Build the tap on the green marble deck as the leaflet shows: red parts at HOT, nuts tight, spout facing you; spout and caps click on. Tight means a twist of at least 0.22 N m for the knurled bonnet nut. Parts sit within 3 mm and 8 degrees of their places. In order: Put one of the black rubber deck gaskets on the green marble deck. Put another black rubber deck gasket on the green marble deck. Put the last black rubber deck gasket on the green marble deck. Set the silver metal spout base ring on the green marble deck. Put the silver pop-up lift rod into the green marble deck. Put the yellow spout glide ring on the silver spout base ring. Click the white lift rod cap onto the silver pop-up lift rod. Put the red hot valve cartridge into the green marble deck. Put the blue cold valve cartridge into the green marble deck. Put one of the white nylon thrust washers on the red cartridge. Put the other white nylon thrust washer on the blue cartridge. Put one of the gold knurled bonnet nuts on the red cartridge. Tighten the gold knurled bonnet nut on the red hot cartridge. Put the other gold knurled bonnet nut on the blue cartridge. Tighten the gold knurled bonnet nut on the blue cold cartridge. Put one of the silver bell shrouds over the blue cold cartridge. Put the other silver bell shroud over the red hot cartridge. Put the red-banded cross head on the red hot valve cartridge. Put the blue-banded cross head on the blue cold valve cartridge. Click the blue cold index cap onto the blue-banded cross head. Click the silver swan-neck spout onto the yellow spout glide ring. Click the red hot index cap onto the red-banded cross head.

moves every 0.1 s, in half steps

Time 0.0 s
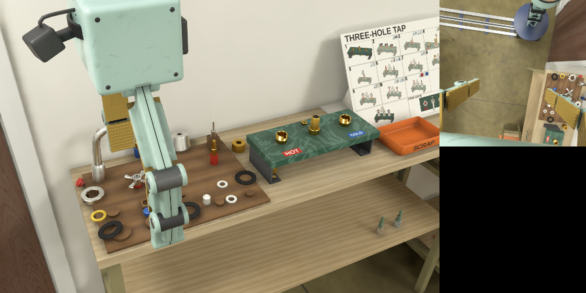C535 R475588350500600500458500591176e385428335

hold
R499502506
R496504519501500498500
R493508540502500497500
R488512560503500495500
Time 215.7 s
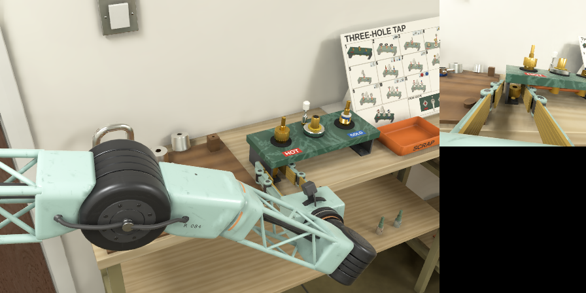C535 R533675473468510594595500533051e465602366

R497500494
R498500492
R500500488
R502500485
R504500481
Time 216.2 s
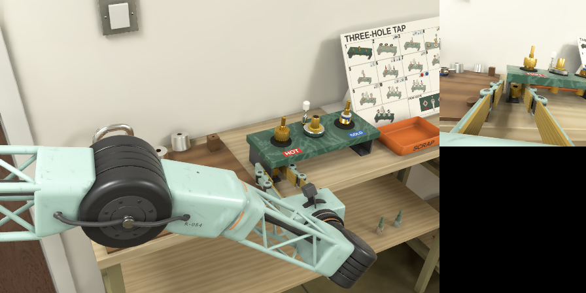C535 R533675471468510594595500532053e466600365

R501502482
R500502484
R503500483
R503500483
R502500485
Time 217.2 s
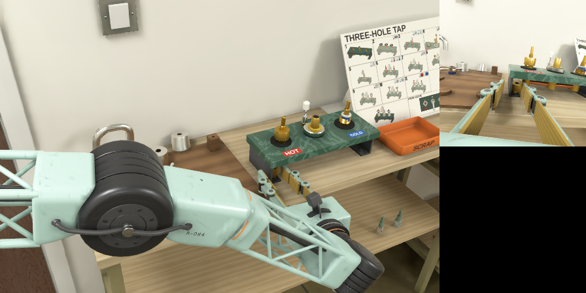C535 R534675464468511594595500532051e467600361

R502498492
R507498483
R514496471
R518494466500500496540
R518486469504498481540
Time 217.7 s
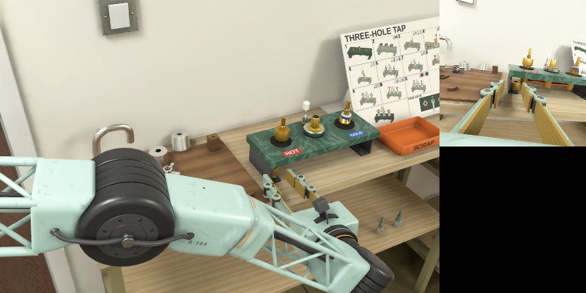C535 R538674458468511594595497532052e468600357

R518478478508498467540
R515472490511496453540
R513464498513494443540
R512464503514492436540
R510464503512492435540
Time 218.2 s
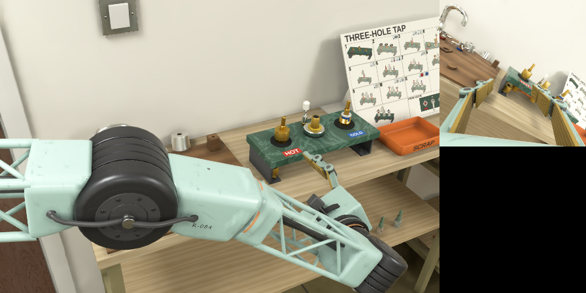C535 R541665456470514594579448533119e469591356

R510466506512494435500
R508466510513494438500
R505470515511492437500
R505472519512492435500
R504470521512494435500
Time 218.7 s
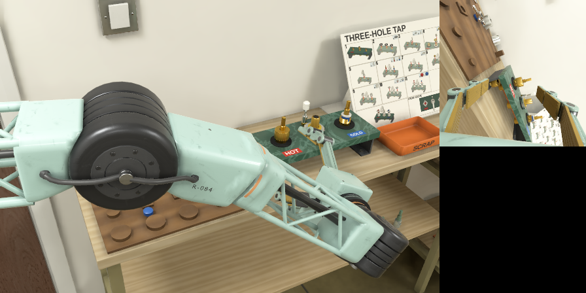C535 R543658460474518595538412527137e470576358

R504474521512494440500
R500476523510494448500
R500486528507496460500
R495492532504498477500
R492496537
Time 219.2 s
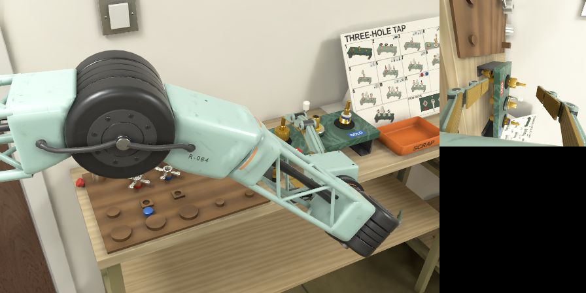C535 R543653467478519596496402519137e469568362

R491500539
R492504537500500500500
R490504536
R490502533
R492500525
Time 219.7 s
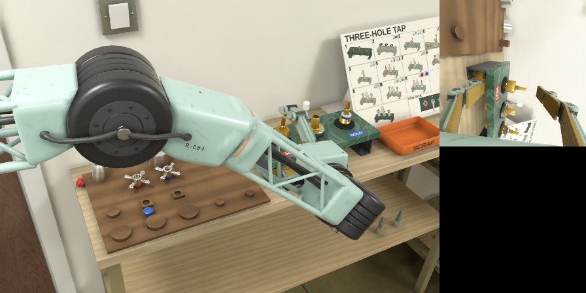C535 R540653477478519596496402519137e467569368

R497502517
hold
hold
hold
R500502500
R500504500
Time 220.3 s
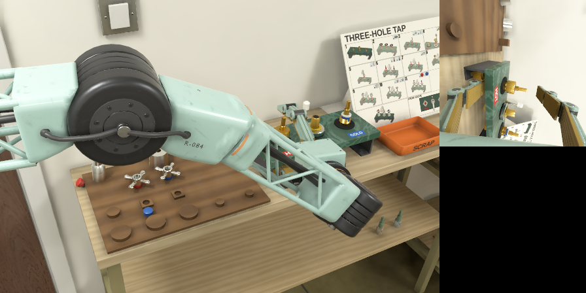C535 R540654478478519596496402519137e467569369

R500506500
R502508501
R503508499
R503506499
R504506498
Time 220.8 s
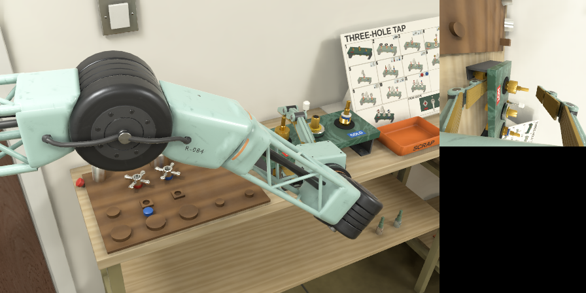C535 R540655479478519596496402519137e467571369

R504506498
R504504498
R504502498
hold
hold
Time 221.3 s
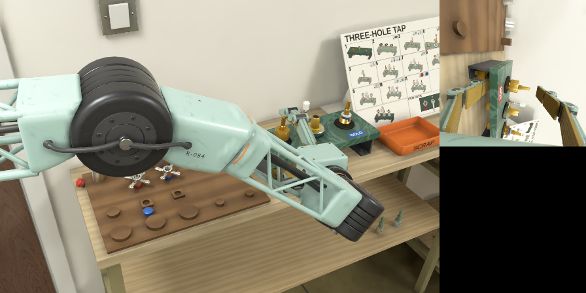C535 R541656478478519596496402519136e467573369

hold
hold
R502502501
R503504499
R503506499
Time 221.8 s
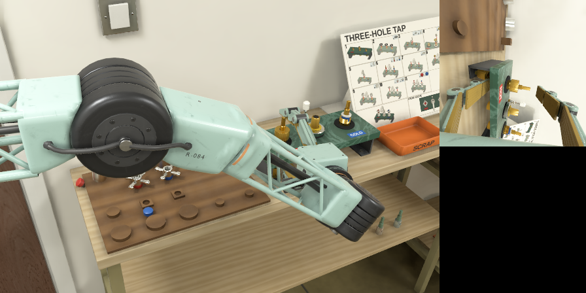C535 R542656478478519596496402519136e467573369

R505504499
R505504499
R506504497
R506504497
R508506495
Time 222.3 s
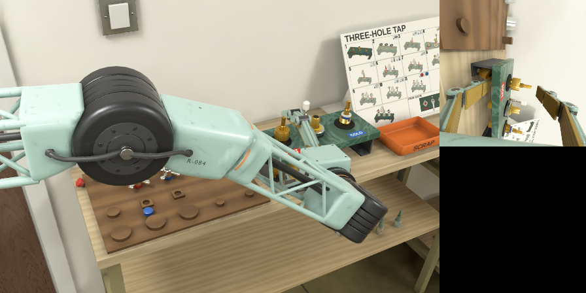C535 R543657478478519596496402519136e467576369

hold
R504502498
hold
hold
hold
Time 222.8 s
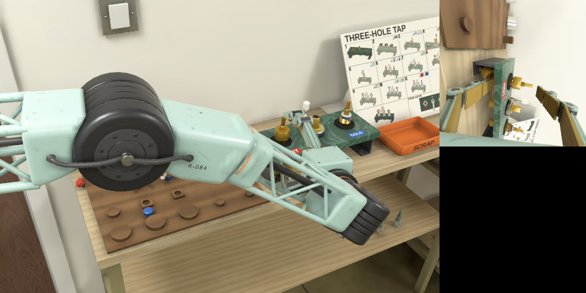C535 R544658477478519596496402519136e467578368

R503502499
hold
R505504499
R507506500497500501500
R507508500
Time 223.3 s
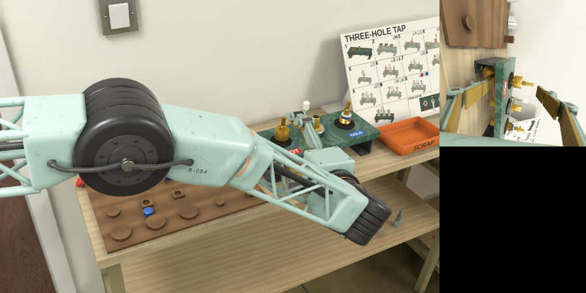C535 R545658477478520595496402519136e467580368

R507506500498502499500
R507506500498502499500
R507504500
R508504498
R511500497
